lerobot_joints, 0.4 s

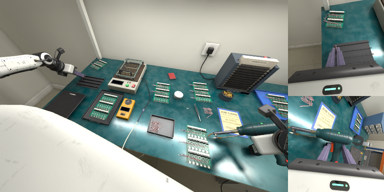R joints 110 54 -127 132 -132 87 -126, 460 -323 120, 51 -40 -76, 32 -73 61, 46. L joints 37 88 -61 66 -72 34 -17, 468 714 38, 56 14 -82, 23 -97 0, 7. Torso joints 304. Base. Head 27 50. Camera 139 35 519, 57 29 -76, 45 -89 0
{"right_j1.pos": 109.9, "right_j2.pos": 53.6, "right_j3.pos": -126.6, "right_j4.pos": 131.9, "right_j5.pos": -131.6, "right_j6.pos": 87.0, "right_j7.pos": -125.7, "right_grip.pos": 36, "left_j1.pos": 37.5, "left_j2.pos": 87.6, "left_j3.pos": -61.0, "left_j4.pos": 66.2, "left_j5.pos": -71.7, "left_j6.pos": 33.7, "left_j7.pos": -16.9, "left_grip.pos": 5, "t1.pos": 304.2, "forward.pos": 0.0, "left.pos": 0.0, "turn_left.pos": 0.0, "pan.pos": 27.0, "tilt.pos": 49.9}

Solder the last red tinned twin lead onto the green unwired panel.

{"right_j1.pos": 109.9, "right_j2.pos": 53.5, "right_j3.pos": -126.5, "right_j4.pos": 132.1, "right_j5.pos": -131.5, "right_j6.pos": 87.2, "right_j7.pos": -125.6, "right_grip.pos": 31, "left_j1.pos": 37.8, "left_j2.pos": 84.6, "left_j3.pos": -60.6, "left_j4.pos": 62.8, "left_j5.pos": -71.7, "left_j6.pos": 34.0, "left_j7.pos": -18.9, "left_grip.pos": 7, "t1.pos": 304.3, "forward.pos": -0.1, "left.pos": 0.0, "turn_left.pos": 0.0, "pan.pos": 26.8, "tilt.pos": 49.9}
